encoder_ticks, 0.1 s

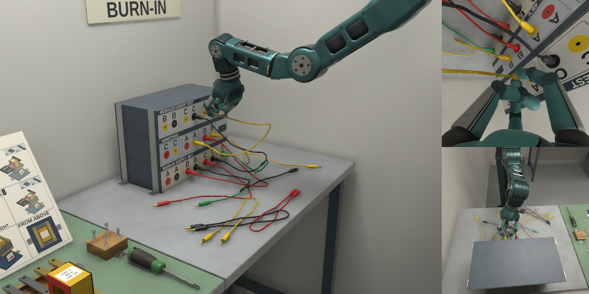R joints -2 46 57 -16 -109 -1, 684 -41 1063, 56 -22 -80, 83 14 54, 19, tips 0 30 106, 10 6 151, -11 6 151. Torso joints 836. Base. Camera -129 1079 1441, 55 -77 -34, -82 -58 -1
2023,2576,2694,1867,803,2035,19,0,30,106,10,6,151,-11,6,151,836,0,0,2048

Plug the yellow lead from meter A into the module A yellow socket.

2023,2580,2687,1868,806,2036,16,0,30,106,-7,-4,139,10,-6,136,836,0,0,2048
